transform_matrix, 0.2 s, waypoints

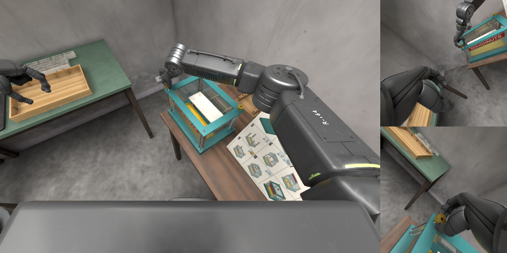R 610 102 220, 3 -1 -100, 82 57 2, 17, tips 13 24 104, 20 54 105, 5 55 106, -9 36 47, -18 35 43. L 391 409 387, 1 0 -100, -91 42 -1, 34, tips 13 -16 105, 20 -62 105, 5 -63 105, -8 -34 56, -19 -34 49. Base. Head 0 58. Camera 122 3 663, 52 0 -85, 0 -100 0
right matrix: -0.570 0.821 0.028 0.610 0.821 0.570 -0.014 0.102 -0.028 0.015 -0.999 0.220; gripper: 0.017; thumb: 0.013 0.024 0.104; index: 0.020 0.054 0.105; middle: 0.005 0.055 0.106; ring: -0.009 0.036 0.047; little: -0.018 0.035 0.043
left matrix: -0.417 -0.909 0.007 0.391 -0.909 0.417 0.004 0.409 -0.006 -0.005 -1.000 0.387; gripper: 0.034; thumb: 0.013 -0.016 0.105; index: 0.020 -0.062 0.105; middle: 0.005 -0.063 0.105; ring: -0.008 -0.034 0.056; little: -0.019 -0.034 0.049
base: 0.000 0.000 0.000
head: 0.000 1.018

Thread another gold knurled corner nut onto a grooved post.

right matrix: -0.570 0.821 0.028 0.611 0.821 0.571 -0.015 0.102 -0.028 0.015 -0.999 0.217; gripper: 0.003; thumb: 0.014 0.044 0.098; index: 0.018 0.045 0.102; middle: 0.005 0.044 0.101
left matrix: -0.417 -0.909 0.007 0.392 -0.909 0.417 0.005 0.409 -0.007 -0.004 -1.000 0.387; little: -0.018 -0.034 0.048
